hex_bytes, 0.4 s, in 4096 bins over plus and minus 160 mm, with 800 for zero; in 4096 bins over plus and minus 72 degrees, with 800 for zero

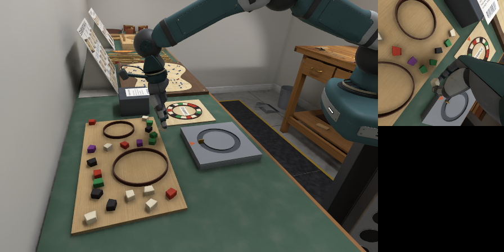R -54 355 595, 32 74 -59, -3 63 78, 6, tips 15 33 125, 16 61 125, 6 45 65. Base. Camera 429, 3 51 86, 100 -6 0

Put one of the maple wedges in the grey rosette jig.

5037A99627B1891BCDFFF800800800800800800800800800800800800
